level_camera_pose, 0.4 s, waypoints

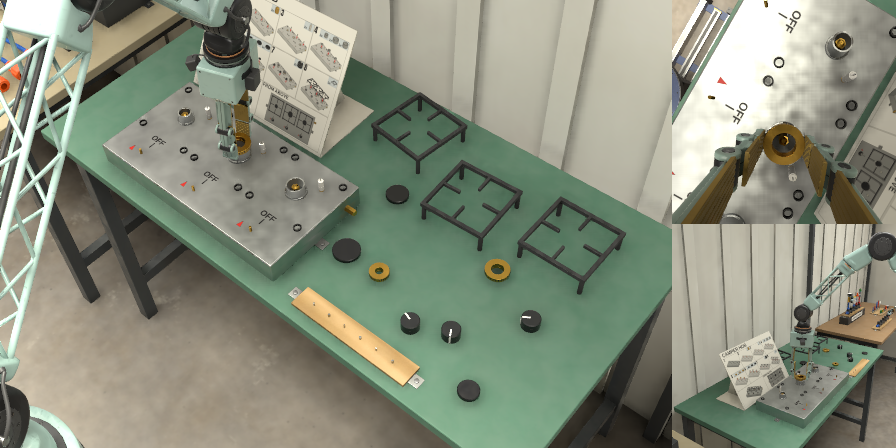R -300 1329 1330, -7 100 2, 34 0 94, 59. Camera 1435, -5 78 63, 100 6 0
R425832582493600502534500594059

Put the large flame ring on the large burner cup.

R425833583499600499533501594049
